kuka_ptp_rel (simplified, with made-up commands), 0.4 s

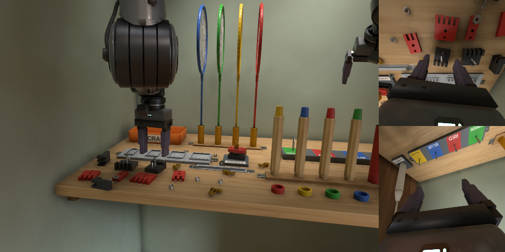R joints -2 20 -1 123 -67 -78 88, 460 -256 268, 57 -8 -82, 16 99 2, 94. L joints -17 -5 18 104 -14 -87 -15, 314 325 63, 0 0 -100, 19 98 0, 59. Torso joints 536. Base. Camera -450 80 318, 96 18 -22, 19 -98 1

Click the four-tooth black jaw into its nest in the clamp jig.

L: PTP_REL {A1 0.51, A2 2.65, A3 -2.38, A4 -6.57, A5 1.54, A6 5.56, A7 1.78}
